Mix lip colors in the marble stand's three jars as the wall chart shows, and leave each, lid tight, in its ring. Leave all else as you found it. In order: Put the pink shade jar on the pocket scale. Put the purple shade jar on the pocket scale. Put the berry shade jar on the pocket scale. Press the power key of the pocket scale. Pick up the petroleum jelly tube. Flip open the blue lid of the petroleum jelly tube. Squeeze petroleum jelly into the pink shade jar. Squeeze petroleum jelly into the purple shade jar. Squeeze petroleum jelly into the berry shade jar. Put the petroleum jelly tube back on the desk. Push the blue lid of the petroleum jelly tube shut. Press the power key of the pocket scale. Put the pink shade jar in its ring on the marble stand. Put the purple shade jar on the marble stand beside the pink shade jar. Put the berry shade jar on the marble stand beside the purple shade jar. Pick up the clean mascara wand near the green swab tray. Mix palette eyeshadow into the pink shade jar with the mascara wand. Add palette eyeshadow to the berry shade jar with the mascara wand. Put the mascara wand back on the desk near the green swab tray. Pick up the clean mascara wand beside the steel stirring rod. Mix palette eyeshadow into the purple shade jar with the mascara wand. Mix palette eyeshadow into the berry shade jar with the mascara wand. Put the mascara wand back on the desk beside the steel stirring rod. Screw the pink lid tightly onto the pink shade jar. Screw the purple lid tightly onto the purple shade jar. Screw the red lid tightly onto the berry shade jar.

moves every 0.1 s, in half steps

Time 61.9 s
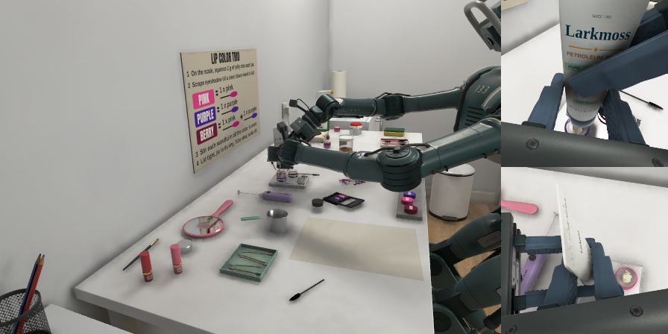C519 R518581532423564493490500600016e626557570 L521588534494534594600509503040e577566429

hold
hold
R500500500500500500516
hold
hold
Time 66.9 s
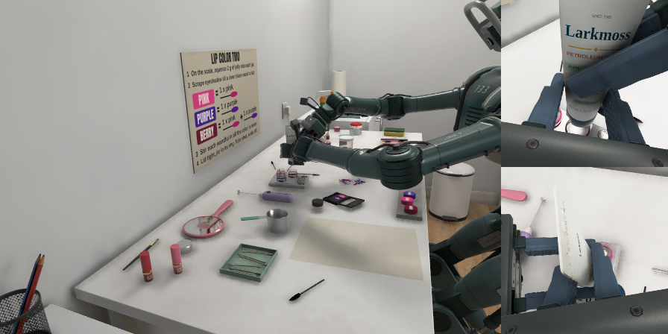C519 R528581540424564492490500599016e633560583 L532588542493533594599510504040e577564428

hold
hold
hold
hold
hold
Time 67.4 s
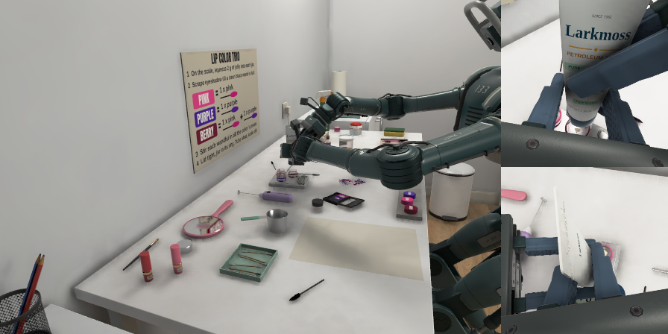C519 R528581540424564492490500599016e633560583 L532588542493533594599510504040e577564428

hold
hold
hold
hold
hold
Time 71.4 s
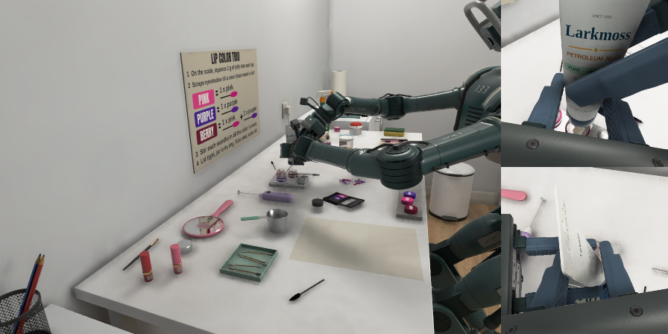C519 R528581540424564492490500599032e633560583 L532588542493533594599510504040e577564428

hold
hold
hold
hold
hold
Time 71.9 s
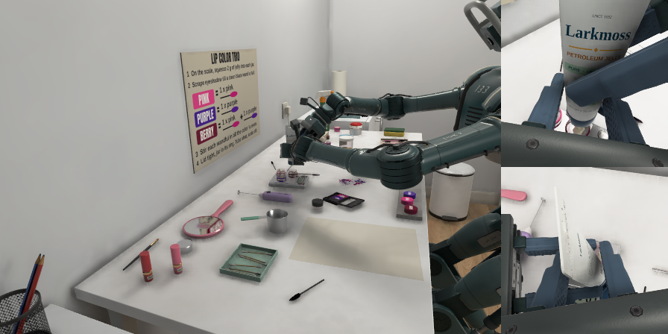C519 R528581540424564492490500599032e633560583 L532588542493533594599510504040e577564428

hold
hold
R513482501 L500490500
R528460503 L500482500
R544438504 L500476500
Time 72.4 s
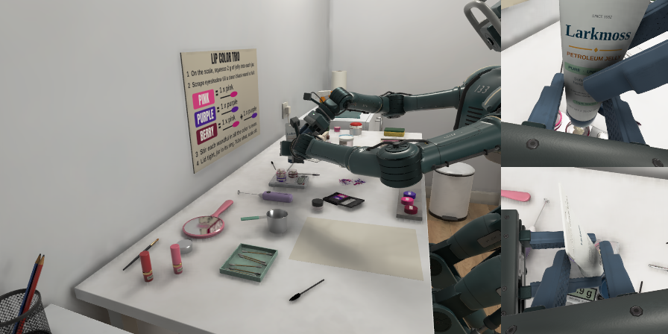C519 R532575540424564492490500599032e634559585 L532586542493533594599510504040e577563428

R555428507 L500476500
R558426507 L500476500
R552434506 L502480499
R533462502
hold
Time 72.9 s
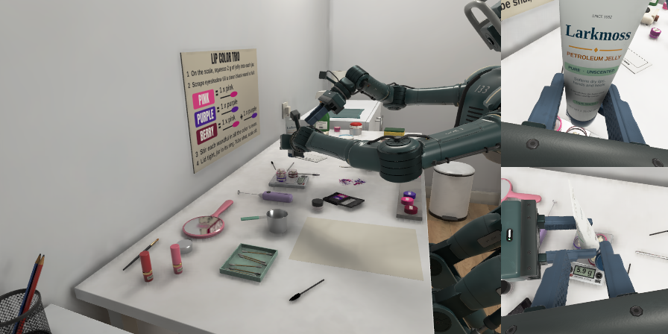C519 R545560542424564492490500599032e639552593 L532581542493533594599510504040e576560427

hold
R500500500 L501500502
R503500501503498501468 L503498501499500498500
R514506500517486503500 L512500497492494491500
R527514501533472507500 L526504492484486484500
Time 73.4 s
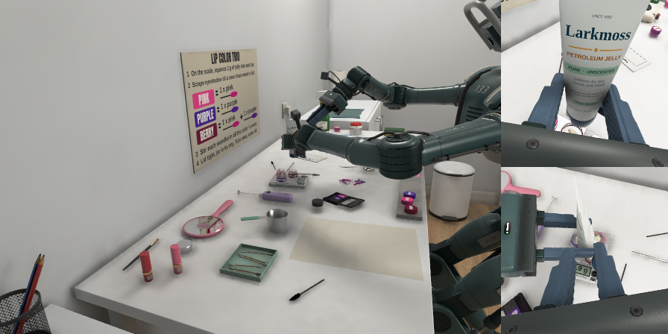C519 R546561542423564492483492598016e639552594 L534581542492537592600505506040e576558426

R544518502548458511500 L542504487477478477500
R553524501559450513500 L552508480473472470500
R560528501565444512500 L557510477471468467500
R562528500567440511500 L558514476468468463500
R565530500567438511500 L560516475468468463500
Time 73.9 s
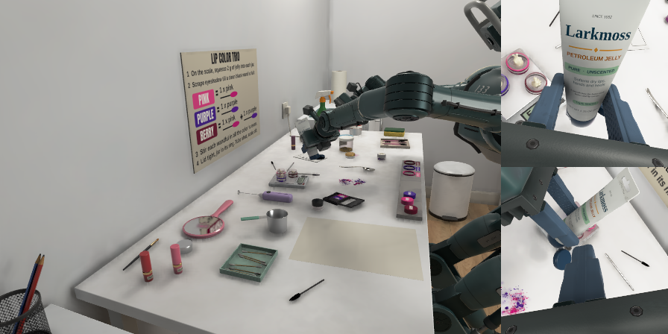C519 R562568542421560489446440559000e650550604 L548584536484563576593483533040e577526426

R565532500569438510500 L562518473467466464500e521418532
R567532499569438510500 L562518473467466464500e512460521
R567532499566438509500 L560518475468466463500e507476522
R569534500565438507500 L564518477468468463500
R571534498564436506500 L568518476468468463500
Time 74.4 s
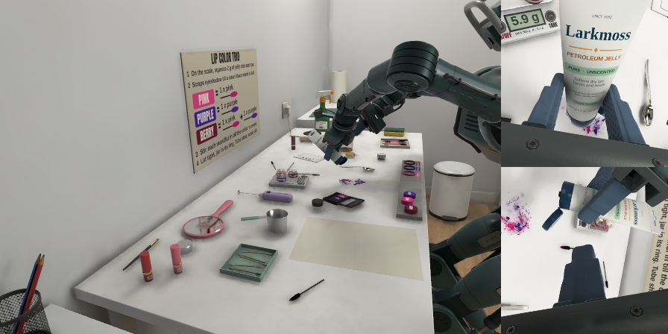C519 R580577541424562482441422477000e663545612 L565589529490587548569472566040e581512433

R571534498561434505500e548472521 L567518475468468466500
R574536499559432506500e548472518 L565520476468468466500e507484536
R577536500558432505500 L568520476468468463500e504488538
R578536498557430506500 L568520476468468463500
R580540497552428506500 L568524476470470465500
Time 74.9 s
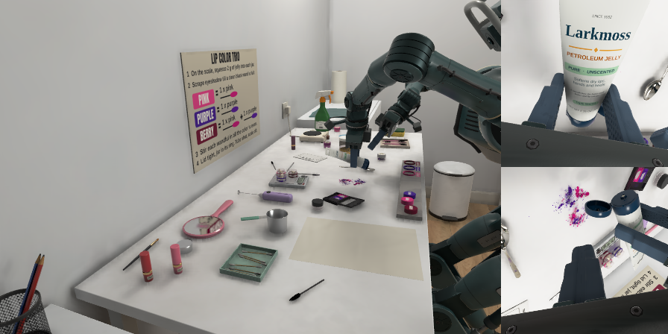C519 R601587541434571473482451415000e676539617 L584595522510598519537478590040e583508443

R580540497548426507500 L568520479470470465500
R566542487540428507500 L569522478468468466500
R545544477535434506500 L569524478468468466500
R509536470521460503500e459492489 L553520482477476472500
R479524468508484502500 L537514487484484479500
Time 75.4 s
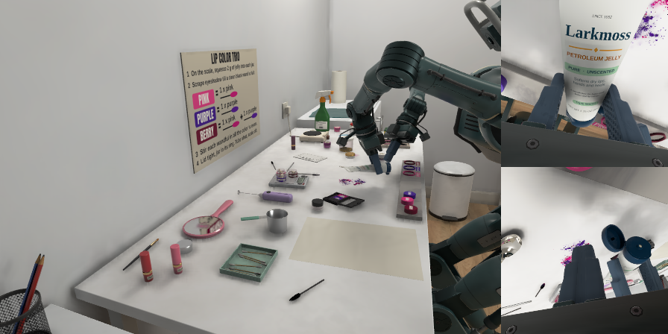C519 R611598536447577464531479407000e679538618 L600600517535594500508497600040e582512450

R478512478 L520506494491492489500
hold
R498498501500502500500
hold
R497500499
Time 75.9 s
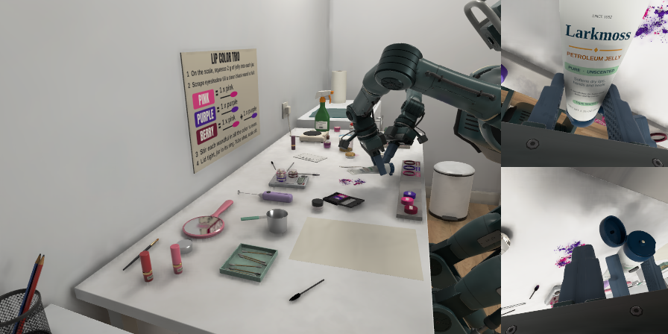C519 R609598534447577465531479407000e674538617 L602600517538592498506500600040e581513451

R489504498 L499500498
R477508494502498499500 L498502497
R472512490501500497500
R474514486498504494500
R482514483494506492500
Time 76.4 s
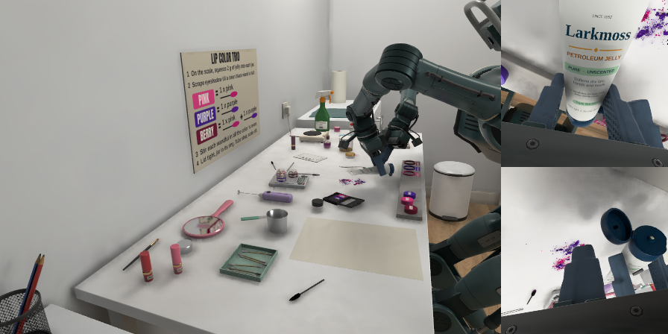C519 R603601532449579465529478407000e667538614 L602601516538593498506500600040e581513451

R491512479492508491500
R505506482492510488500
R518500488493510486500
R528496488492510484500
R533492488491510482500
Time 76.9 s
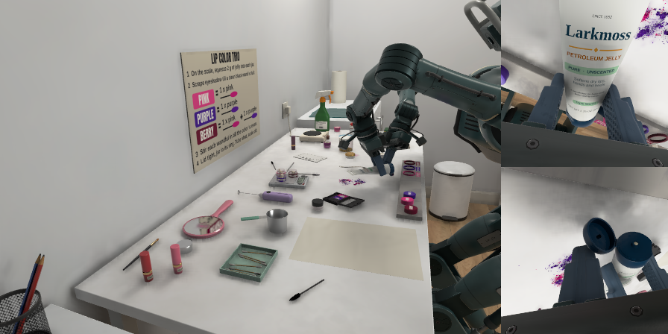C519 R607602528456582463517467407000e664539613 L602601516538593498506500600040e581513451

R534492487492510481500 L500502500501498502500
R532496486493512483500 L500504500
R529500483494512487500 L499508498
R526506481492514488500 L498512501
R519512475493512490500 L498518501
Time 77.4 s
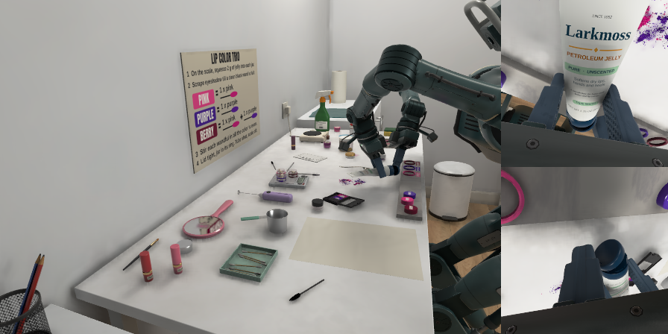C519 R615602523463585462501459409000e663540612 L602603516537593499505499600040e581514451

R514518471495510489500e470512484 L500524500
R508520468495512489500e464514478 L500530500
R502520467493514490500e465516480 L500532500
R500516471493514490500 L500530500
R497510478495514489500 L500524500
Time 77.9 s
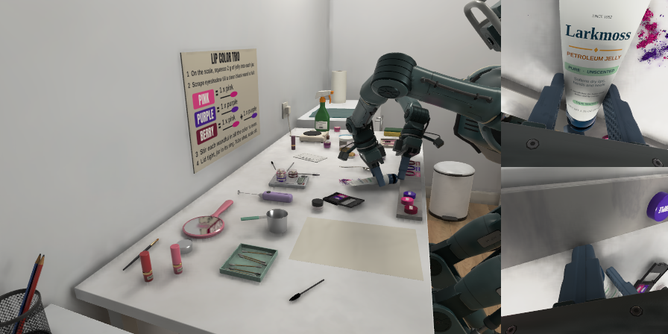C519 R616607515467586462487455412000e654543607 L602611516537593499505499600040e580518453

R493506486494512492500 L499518498
R490502492496512493500 L500510500
hold
R498500501499502498500
R500500500
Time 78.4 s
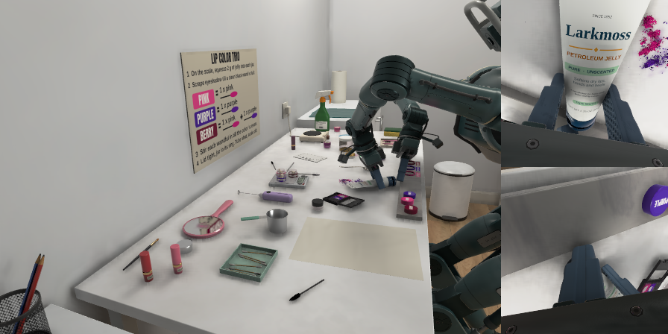C519 R615607514468587461479454414000e652545606 L601612516538593499505499600040e579520454

hold
hold
R498500501
R496500501
R491500501
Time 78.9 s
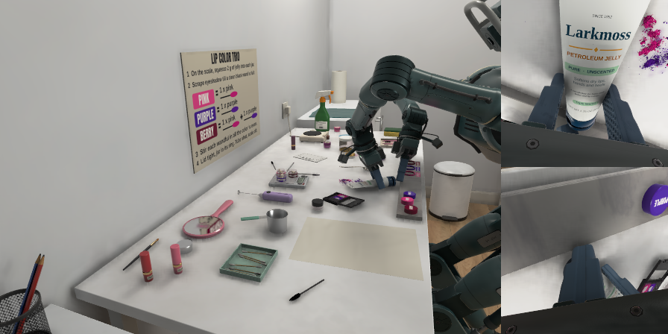C519 R614607513468587461479454414000e652545605 L601612516537593499505499600040e579520454

R488500501
R484500501 L502504499
R481500501
R479500502
R478500503
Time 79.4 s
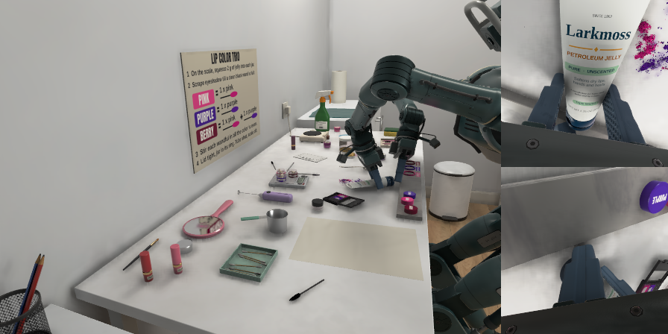C519 R613607513470587461479454414000e651545605 L600612516537593500505499600040e579520453

R476500504
R474500505
R474500505
R470500506
R468500507
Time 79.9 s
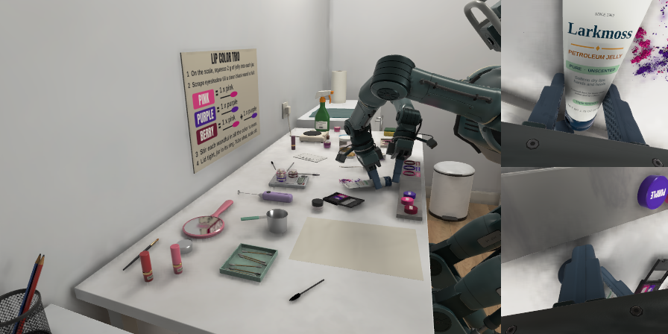C519 R611608512471587460479454414000e650545604 L599612517535594500505498600040e579519453

R468500507
R500500500500500500500 L500500500500500500500
hold
hold
hold
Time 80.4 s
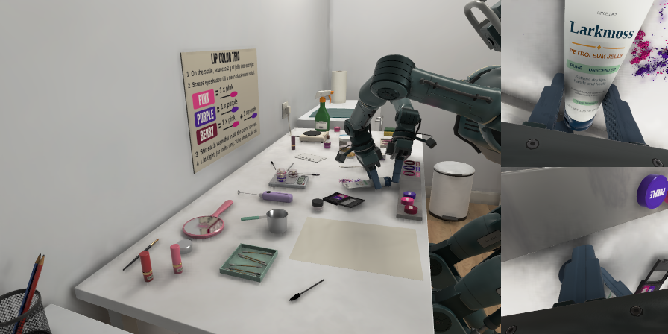C519 R610608512472587460479454414000e649545604 L599612517535594500505498600039e579519453

hold
hold
R507496500 L502500499500500500519
R514494500
R517492501
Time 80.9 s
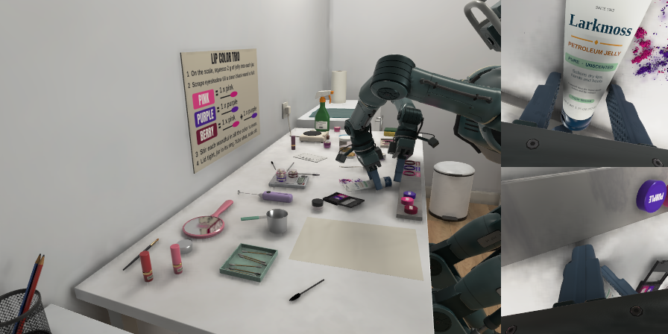C519 R613607512471587460479454414000e650545604 L599612517535594500505498600053e579519453

R516492502 L498500501
hold
R503498501
hold
hold
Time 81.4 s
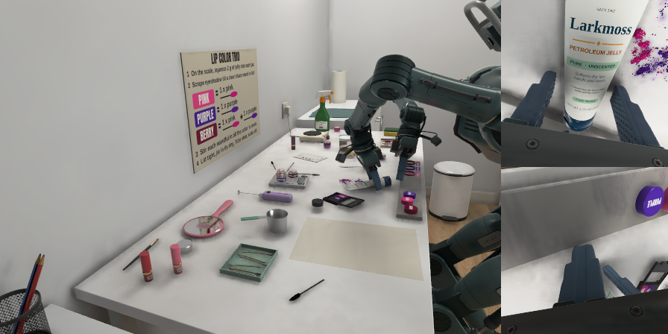C519 R614606513471587460479454414000e651544605 L599612517535594500505498600058e579519453

hold
R498478501500502500500 L500480500500500500485
R498456508499508498500 L499456498
R498454533493530490500 L487428492502502503500
R496466555487556484500 L475408483503504508500
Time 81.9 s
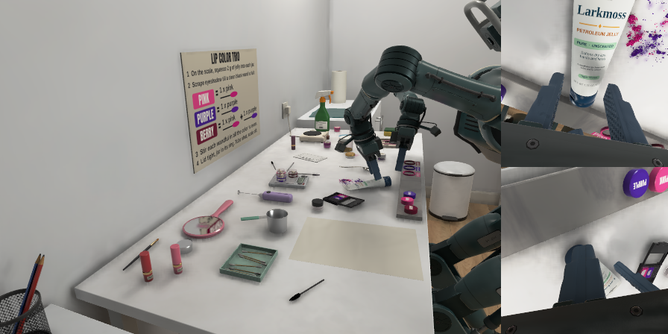C519 R614598517469587462463452420000e654541607 L597601515533594501506497600043e581515450

R495474568484570479500e560490537 L457400471502506513500
R494478571482570481500e564488534 L443402461503506519500
R493480572481570482500 L431406457506508523500
R493482572481572482500 L425408459507510524500
R494482571478570481500 L415416466508512531500
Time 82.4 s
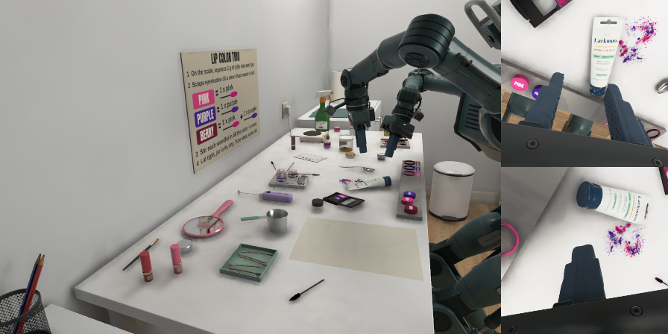C519 R612592536461587469417453471000e671539616 L579575505514599504514494599043e587501434

R494480571477570484500 L402424472509514539500
R494480571476570485500 L391446484509516547500e517496465
R493480569474570486500e564500513 L385474500511516553500e503512476
R492480570472570487500e562496509 L390514523512516554500e487524494
R493478569471568488500 L404550540511514553500e473534513
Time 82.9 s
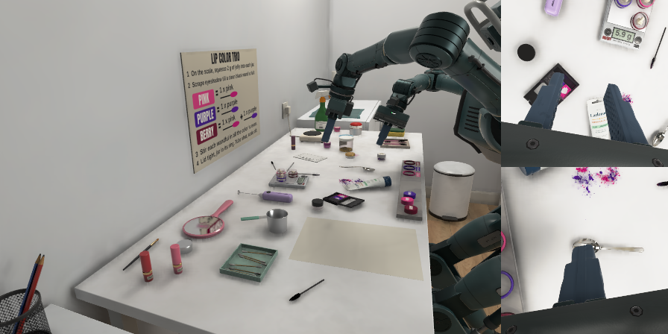C519 R611586556454585475415466540000e689540620 L550568505470594515531494595043e589500426

R494480571470568487500 L425582553509512547500e462552530
R494480571468568488500 L446596560509510539500e458562542
R494480571467568491500 L464604562507510532500e458572552
R495480568467566491500 L476604562505508526500e465570559
R495484554474552493500 L484586549505506518500e478556553
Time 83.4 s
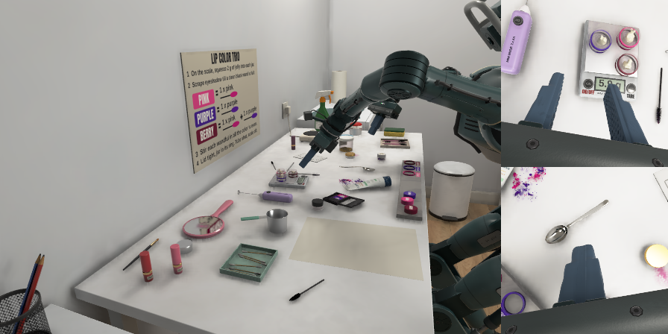C519 R609581574448583479454494588000e703541621 L538593520445580524540500592043e579517437

R496490537481536496500 L492562534504504514500e488538539
R498494518489518498500 L498534518
R500498507497506499500
L501502502
hold
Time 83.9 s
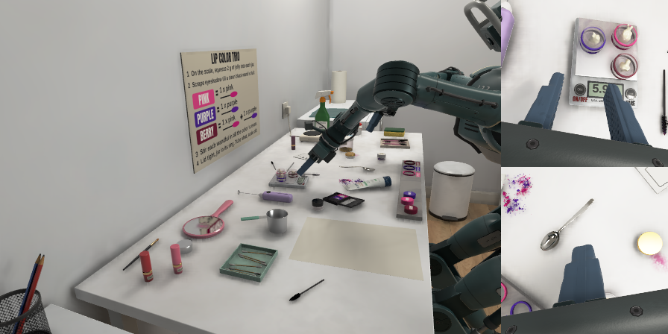C519 R609580578446582480465500594000e706541621 L537599524442577526541500591043e577522443

hold
hold
L491516504500500500460e494520502
L481532508500500500460e488544503
L484536506500500500462
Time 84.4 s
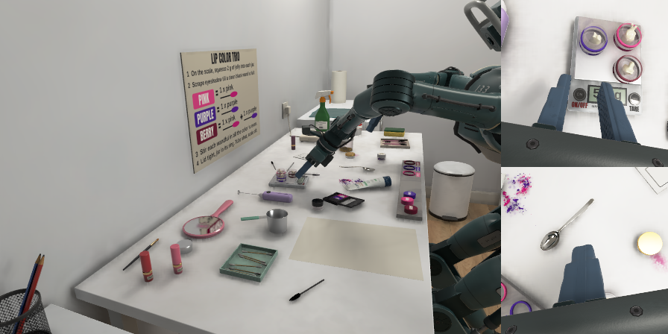C519 R609580578447582480465500594000e706541621 L535604525442577526541500591025e576526443

L492526503
L498518501
L500516500
hold
L500502500
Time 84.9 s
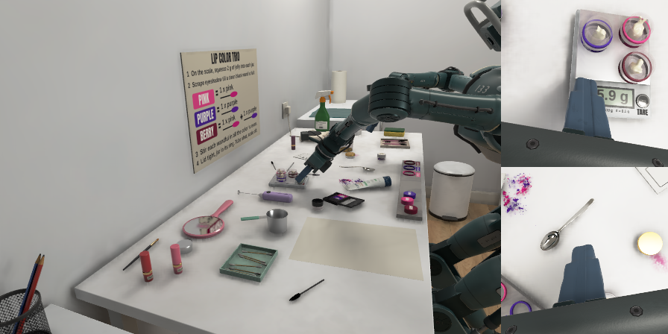C519 R609580578447582480465500594000e706541621 L534608525442577526541500591000e575530444

hold
hold
hold
L500502500
L500506500
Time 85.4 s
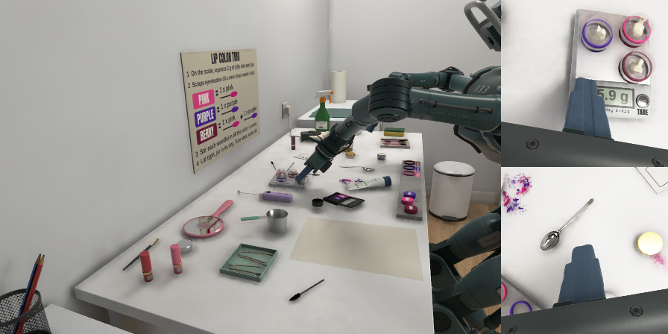C519 R609580578447582480465500594000e706541621 L534608525442577526541500591000e575530444

L500508500
L500510500
L500510500
L500500500
hold
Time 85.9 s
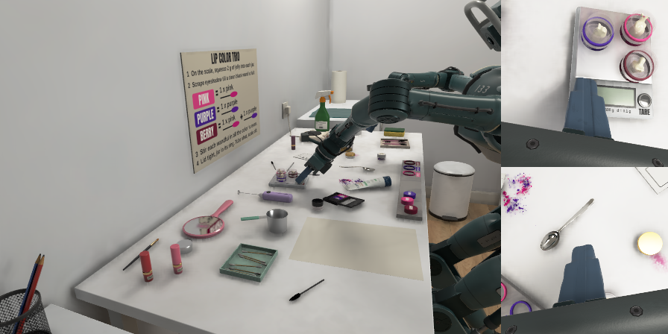C519 R609580578446582480465500594000e706541621 L534609525441577526541500591000e575531444

hold
hold
hold
hold
L499496503500502500540
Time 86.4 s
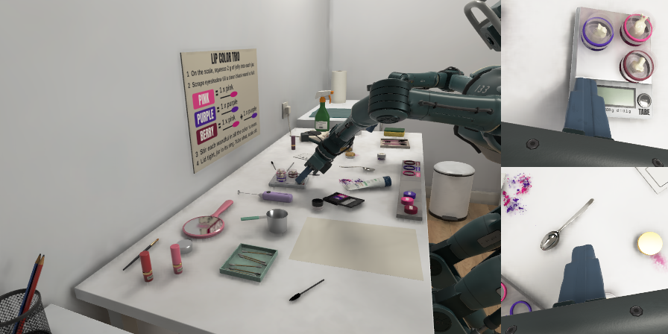C519 R609580578446582480465500594000e706541621 L534609525442577526541500591000e575531444

L493470512500510500540
L484444523501520502540
L468448543500536500538
L461470560500550500500
L458484564500554500500
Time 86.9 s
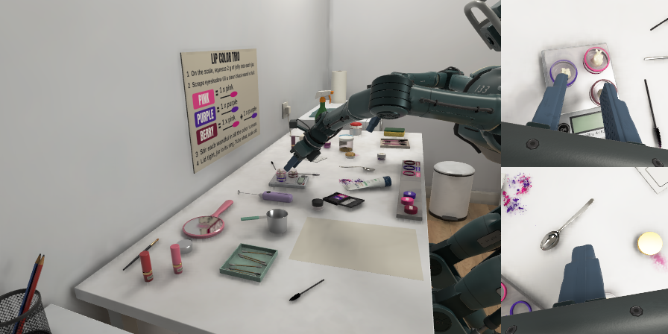C519 R609580578447582480465500594000e706541621 L527599535452577543567500575040e576529444

L463484556501550502500
L472486540501538502500
L486494519501518502500
hold
hold
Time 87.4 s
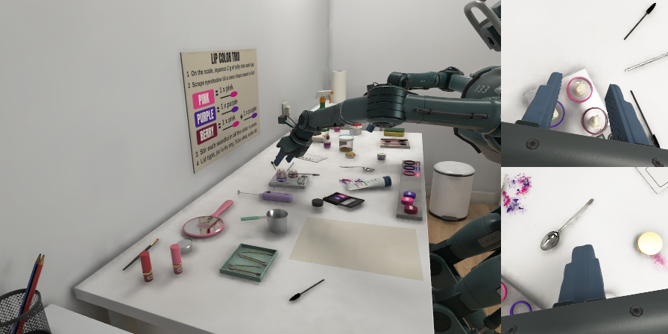C519 R609580578446582480465500594000e706541621 L522597542462576553581500558046e575535448

hold
L494526509498500501497
L488548518
L490552514
L495536503500500500500
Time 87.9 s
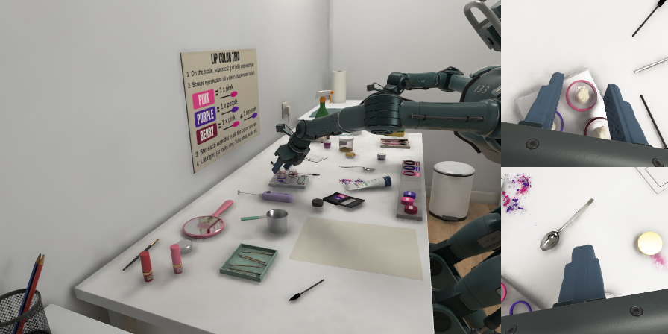C519 R609580578447582480465500594000e706541621 L521605545462577552581500558043e575540452

L500518500
L500506500
hold
hold
L500500500500500500460
